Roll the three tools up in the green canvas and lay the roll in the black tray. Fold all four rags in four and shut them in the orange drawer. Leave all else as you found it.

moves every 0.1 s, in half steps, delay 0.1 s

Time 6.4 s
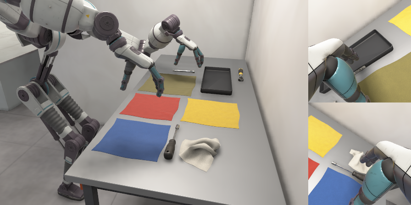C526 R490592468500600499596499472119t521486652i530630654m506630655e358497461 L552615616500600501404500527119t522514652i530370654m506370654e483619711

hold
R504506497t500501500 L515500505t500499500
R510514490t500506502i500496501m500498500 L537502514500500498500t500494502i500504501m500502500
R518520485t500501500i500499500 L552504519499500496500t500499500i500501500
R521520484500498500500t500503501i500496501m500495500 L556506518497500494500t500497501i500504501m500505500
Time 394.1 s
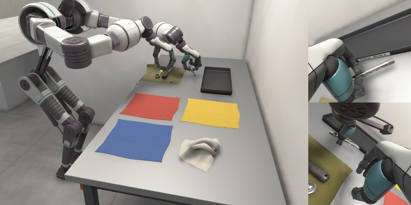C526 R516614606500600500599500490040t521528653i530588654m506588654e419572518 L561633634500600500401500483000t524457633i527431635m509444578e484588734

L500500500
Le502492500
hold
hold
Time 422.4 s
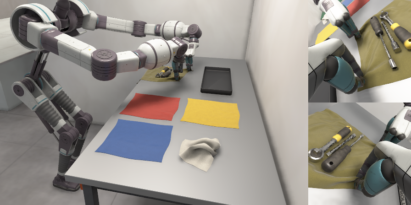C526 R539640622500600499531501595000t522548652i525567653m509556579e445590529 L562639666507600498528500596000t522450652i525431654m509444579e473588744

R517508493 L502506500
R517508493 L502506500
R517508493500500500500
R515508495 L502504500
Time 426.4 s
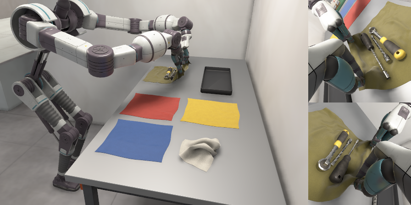C526 R542627620528596492528500596000t522548652i525567653m509556579e443583522 L556626667528596493527499596000t522450652i525431654m509444579e464585759

R465490510497498484500e482490471 L462486513494500487500
R467494508497498486500e483492475 L463490511495502485500e460492548
R469494508496500487500 L463494511495502485500e460490546
R469498508496500487500 L463500511496500487500e459490544
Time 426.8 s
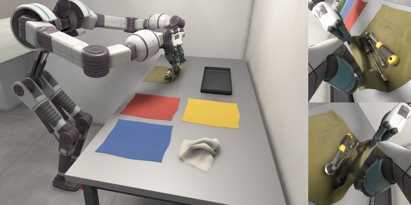C526 R536625622538592490527500596000t522548652i525567653m509556579e439582516 L549623670539591490527499596000t522450652i525431654m509444579e456585770

R469504508495500485500 L464508513496500487500
R471508507495500485500 L466510512493500485500
R471508507495500485500 L466512512493500485500
R471510507496500487500 L466514512495500485500
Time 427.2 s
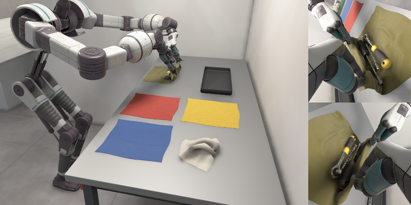C526 R530625623548587486527500596000t522548652i525567653m509556579e436583513 L542624672548586487527500596000t522450652i525431654m509444579e447583779

R473510507496500487500 L465514510496502487500
R475512507495500485500 L467518510496502487500
R475512507495500485500 L471516509495500485500
R475512507496500487500 L473516509496500487500
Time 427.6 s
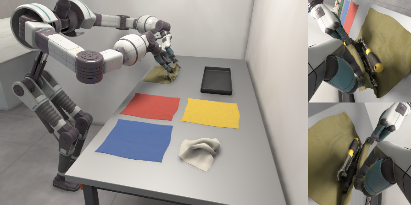C526 R525627625557580484527500596000t522548652i525567653m509556579e433586510 L535627674557581484527500596000t522450652i525431654m509444579e438582786

R479508506498500488500e491514496 L473516507496500489500
R481510506498500488500e491514496 L475516507496500489500
R481510506496500489500 L477516508496500489500
R479510506496500489500 L479514508496500489500
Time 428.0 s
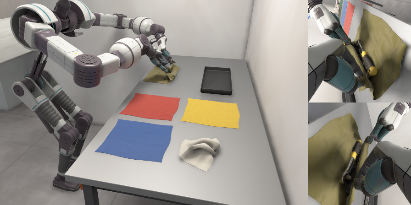C526 R521629626564575482527500596000t522548652i525567653m509556579e431590509 L530630675564574482527500596000t522450652i525431654m509444579e431580791

R481510506496500489500 L479514506496500491500
R483512505496500489500 L479516506498502490500
R485512505496500489500 L481516506498502488500
R485512505498500488500 L483516505496500489500
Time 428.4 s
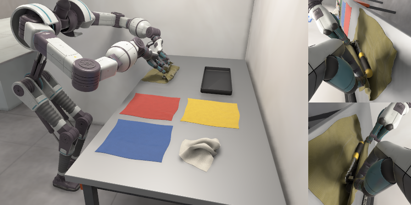C526 R517630627570569480527500596000t522548652i525567653m509556579e429595509 L526632677570569480528500596000t522450652i525431654m509444579e425578794

R484512503498500490500 L485514505496500489500
L491510504
hold
hold
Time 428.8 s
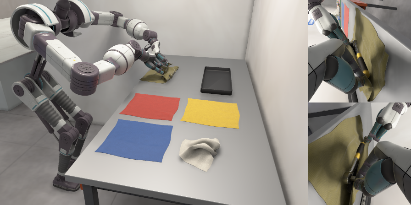C526 R515632627573565479527500596000t522548652i525567653m509556579e426599508 L524635677574564479528500596000t522450652i525431654m509444579e422577796

hold
L500500500
hold
R498500500500500498500t502517494i503483494m500500501 L500500502t501486495i502514495
R497502496t501510497i502491497m500501504 L501502506500500498500t501490497i502510497
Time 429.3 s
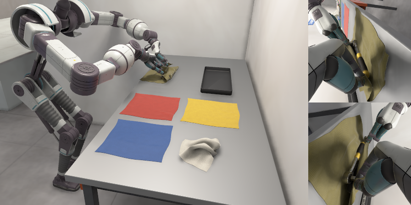C526 R515632627573565479527500596000t522548652i525567653m509556579e426599508 L524635677574564479528500596000t522450652i525431654m509444579e422577796

R497504492499500496500t500498500i500503500m500497508 L502504510t500492497i501509497m500500501
R496502491t500493501i499508501m499499511 L502504510499500496500t500498499i501503499m500501505
R496502491497500496500t499493501i498507501m499499509 L502502510t500505501i500497500m500504508
R496502491t499491501i498509501m500501506 L501502508499500496500t500511501i499491501m500501511
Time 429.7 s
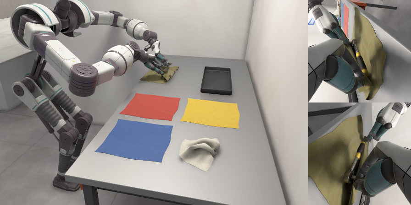C526 R515632626575563479527500596000t522546652i525571654m509553587e425600508 L524635679575563479528500596000t522451652i525431654m509444580e421576797

R495502493499500496500t500496501 L501500508t499508501i499493501
R495502495t500494500i498509500 L499502508499500496500t500508501i499493501m499499505
R495502495499500496500t500498500i499505500 L499500506t499503500i499498500m499500503
R495502497t500495500i499507500 L497502507497500496500t500505500i499495500
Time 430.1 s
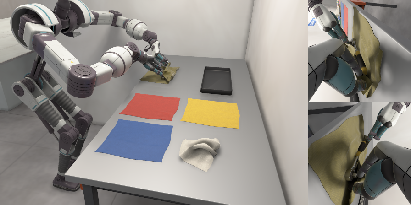C526 R514632625576561479527500596009t521538653i523580655m509554593e423601506 L524635680576561478528500596005t522460653i524423655m509446591e419575798

R493502497500500498500t500497500i500501500 Lt500502500i500498500
R493500497499500496500t500494500i499503500 L497502505500500498500t500505500i499495500
R491500498500500498500t500493500i499503500 L497498505t500507500i499493500
R488498500501500504500 L491496506501500504500t500508500i499492500
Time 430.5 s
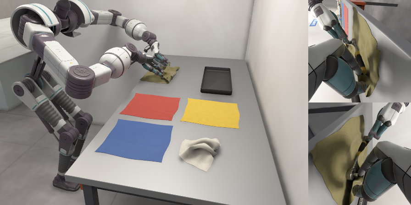C526 R513633624578559478527500596016t521533653i522585655m509554593e422602505 L524636681577560478528500596011t521464653i523419655m508446593e418574798

R482494503502500510500i500502500 L487494506501500508500
R476492504502500512500e506480497 L481492508504500509500
R471492507502500512500e506482497 L475490509504500511500
R467492508502500510500e504488497 L471488509504500511500
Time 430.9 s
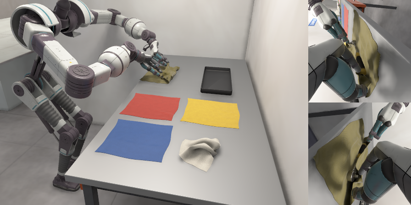C526 R509632624575563479527500596023t521528653i522588655m509554593e422600505 L521635683575563478528500596023t521472653i522412655m508446593e416572799

R465492508504500509500e502492498 L471488509502500512500
R467492508504502511500 L475488509502500512500
R472492505503502514500 L479488506504500511500
R479492506503500518500 L484490503505500517500
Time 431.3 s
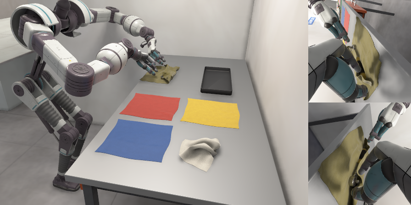C526 R502631626570569480527500596023t521528653i522588655m509554593e422598504 L515632685569569480527500596023t521472653i522412655m508446593e414568801

R483492505506500519500 L486490503506500521500
R483492505506500521500 L488490502506500521500
R483492505506500521500 L488490500506500521500
R483492505506500521500 L489490498506500521500
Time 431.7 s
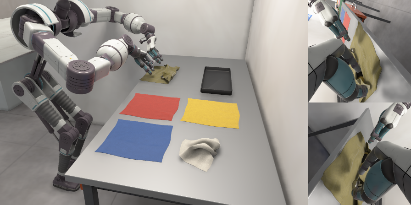C526 R497629627560578483528500596023t521528653i522588655m509554593e424594504 L512631685560578483527500596023t521472653i522412655m508446593e415568800

R485494507506500519500 L489492498506500521500
R487494506506500519500 L489492498506500523500
R487492506506500521500 L491492498506500523500
R487492506506500521500 L493490495508500521500
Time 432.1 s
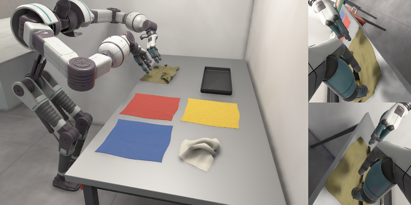C526 R493628629549586486527500596023t521528653i522588655m509554593e425592504 L508629685547587486527500596023t521472653i522412655m508446593e418570799

R489494506506500521500e506482501 L493492495508500521500e532510486
R491494504506500521500 L493492493506500521500
R492494503506500519500 L495492493506500521500
R493496505506500519500 L495494493506500523500
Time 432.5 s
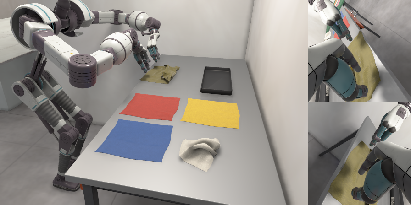C526 R490627630536593490527500596023t521528653i522588655m509554593e427588505 L506627685534594490527500596023t521472653i522411655m508446593e424573796

R495496505505500517500 L497494492506500519500
L499498496
hold
hold
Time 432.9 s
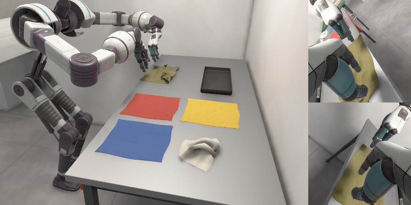C526 R488627631525597493527500596023t521528653i522588655m509554593e428588505 L505627683522597494527500596023t521472653i522411655m508446593e429576793

hold
R521492502500502500500
R542486507502506500500i500499500
R552484509502506500500
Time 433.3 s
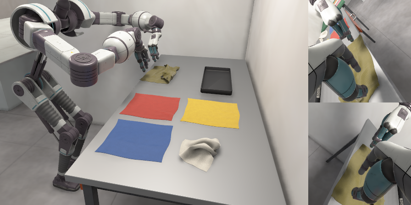C526 R490626631525597493528500596023t521528653i522588655m509554593e428587506 L505626683522597494527500596023t521472653i522411655m508446593e429576793

R552488507502506500500
R550488505502508500500
R547490504502508498500t500501500
R545492504502506498500e517490515
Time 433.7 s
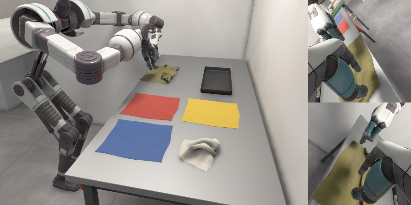C526 R500623633524597493533499594023t521528653i522588655m509554593e433586510 L505627684522597494527500596023t521472653i522411655m508446593e429576793

R545494504502506498500
R543496504502508500500
R541498503502508500500i500499500
R541498501502506498500t500501500
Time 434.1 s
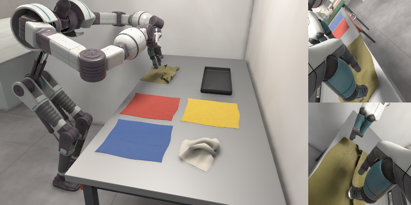C526 R510622634524597493537497593022t521529653i522588655m509554593e436585514 L505627684522597494527500596023t521472653i522411655m508446593e429576793

R541498501502506498500
R539498501502506498500
R537500501502506498500
R538504497
